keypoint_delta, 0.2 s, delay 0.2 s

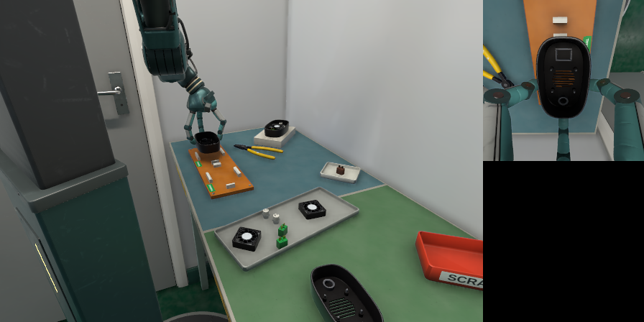R -139 335 908, 0 100 0, -98 0 18, 79, tips 0 -50 152, 43 25 152, -37 22 152. Base. Camera 1210, -2 43 90, 100 4 0

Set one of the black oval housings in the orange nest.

R504520500486499505514499497t500511499i490489498m503493499 B500500500
